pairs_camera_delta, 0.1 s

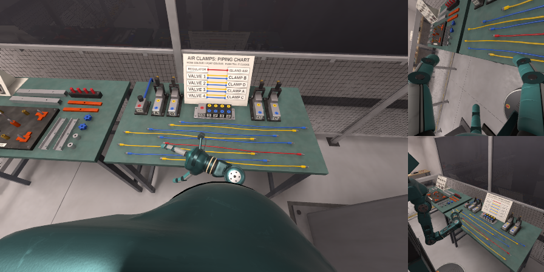R -103 93 659, -71 4 71, 56 65 52, 148, tips 0 -84 153, 73 42 153, -73 42 153. Base. Head 16 58. Camera 822, 0 -53 -85

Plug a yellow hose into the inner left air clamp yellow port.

position x=+0 y=+0 z=+0 thumb thumb_x=+0 thumb_y=+0 thumb_z=+0 index index_x=+0 index_y=+0 index_z=+0 | base forward=+4 left=+0 turn_left=+0.5
